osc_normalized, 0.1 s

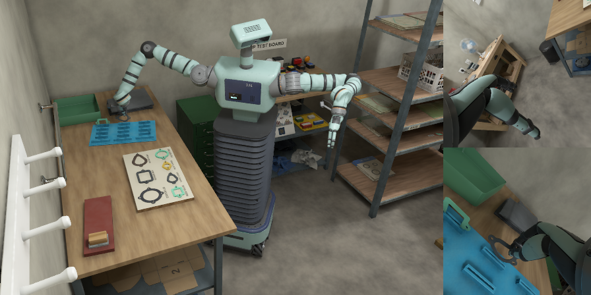R 123 -692 75, -11 -6 -99, -89 -44 13, 0, tips 13 37 104, 17 46 105, 3 46 105. L 322 458 224, 0 0 -100, -100 0 0, 81, tips 13 10 103, 18 -89 104, 3 -89 105. Base. Camera 1857 388 1126, -81 -23 -54, -28 96 1

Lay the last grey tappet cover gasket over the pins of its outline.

[-0.001, 0.000, 0.100, 0.000, 0.000, 0.000, 1.00, -0.004, -0.009, 0.004, 0.000, 0.000, 0.000, 0.000, 0.000, 0.000, 0.000, 0.000, 0.000, 0.000, 0.000, 0.000, -1.00, 0.000, 0.000, 0.000, 0.000, 0.000, 0.000, 0.000, 0.000, 0.000, 0.000, 0.000, 0.000]
